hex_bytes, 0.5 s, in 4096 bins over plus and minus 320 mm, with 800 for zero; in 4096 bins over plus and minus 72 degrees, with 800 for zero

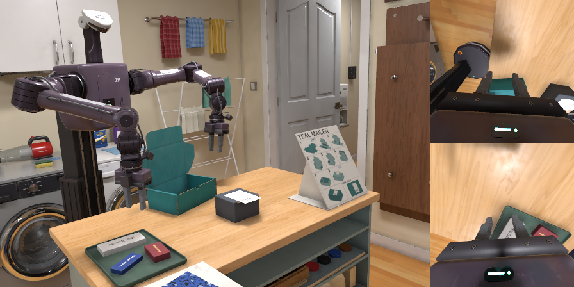R -281 415 1126, -1 100 5, 91 3 -41, 44. L -18 348 1608, -10 99 -10, 69 0 -72, 44. Base. Camera 1366, -1 20 98, 100 5 0

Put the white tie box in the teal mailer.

5688468B97C97D9B4298F8207F97EC7EF7FD7B299A800800800
